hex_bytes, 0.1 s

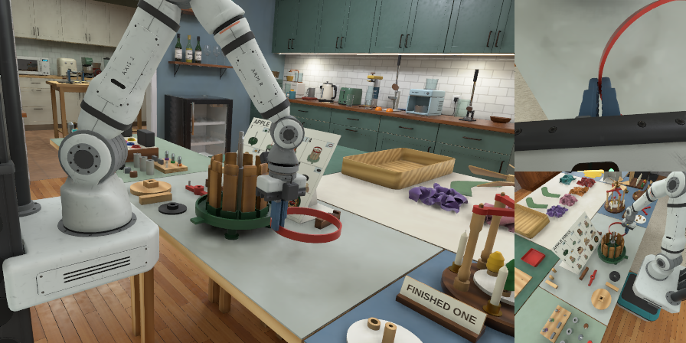R 72 340 774, 0 100 1, 85 0 52, 4. Base. Camera 428, 2 26 96, 100 -7 0

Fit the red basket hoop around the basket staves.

86E7EE6A77B18507D2FFF800800800
